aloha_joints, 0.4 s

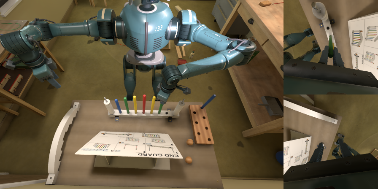R joints 111 76 -85 101 -79 114 -92, 387 -413 330, -1 0 -100, -87 -50 1, 48. L joints 105 32 -100 108 -79 84 -45, 417 97 213, 2 0 -100, 87 -50 1, 15. Torso joints 423. Base. Camera 726 -16 807, -50 0 -87, -2 100 1
[1.841, 0.565, -1.753, 1.893, -1.383, 1.467, -0.792, 0.14, 1.941, 1.322, -1.487, 1.768, -1.377, 1.992, -1.603, 0.44, 0.423, 0.000, 0.000, 0.000]

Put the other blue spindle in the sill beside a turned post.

[1.844, 0.566, -1.750, 1.892, -1.380, 1.470, -0.793, 0.29, 1.941, 1.322, -1.487, 1.768, -1.377, 1.992, -1.603, 0.44, 0.423, 0.000, 0.000, 0.000]
